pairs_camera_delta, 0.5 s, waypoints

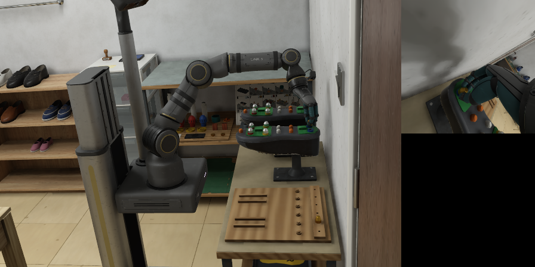R 364 -43 1574, 11 92 38, 25 34 -90, 11, tips 11 27 104, 20 51 105, 5 50 105. Base. Camera 790, -11 -92 -38

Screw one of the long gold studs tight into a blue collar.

position x=+0 y=+0 z=+1 rotation rx=-6.3 ry=-55.2 rz=-22.4 grip=+10 thumb thumb_x=+0 thumb_y=-5 thumb_z=+0 index index_x=+0 index_y=+5 index_z=+1 middle middle_x=+0 middle_y=+5 middle_z=+1 | base forward=+0 left=+0 turn_left=+0.0
